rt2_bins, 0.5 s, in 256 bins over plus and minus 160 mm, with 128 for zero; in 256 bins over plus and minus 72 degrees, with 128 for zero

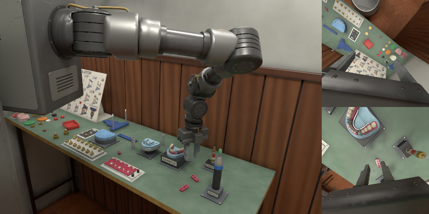R 344 -493 92, 0 0 -100, 61 -80 0, 32. L 560 292 428, 0 0 -100, 0 100 0, 110. Base. Camera -481 -556 587, 92 21 -34, 23 -97 2

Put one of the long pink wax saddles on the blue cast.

0 124 123 85 129 128 132 181 128 128 128 128 128 128 0 128 128 128
